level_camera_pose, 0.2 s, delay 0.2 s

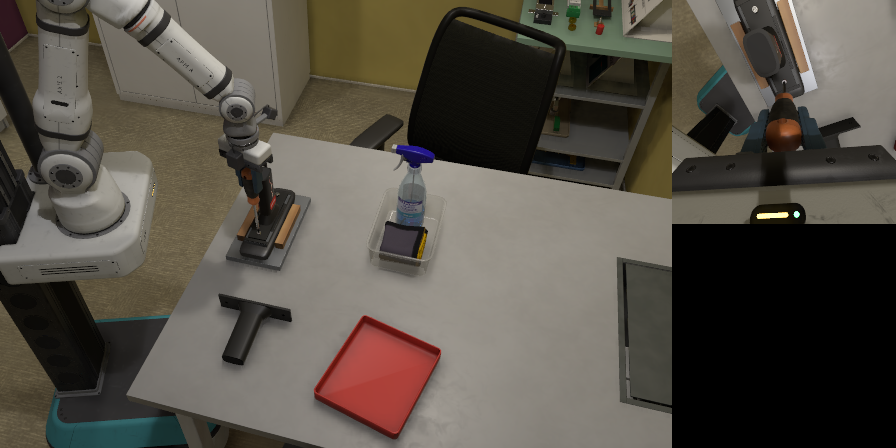R -206 977 1071, 1 100 0, 84 0 -54, 32. Base. Camera 1199, -1 72 69, 100 1 0
R448744518501600500584500446032 B500500500

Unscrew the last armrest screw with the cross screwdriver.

R449745518501600500594499533022
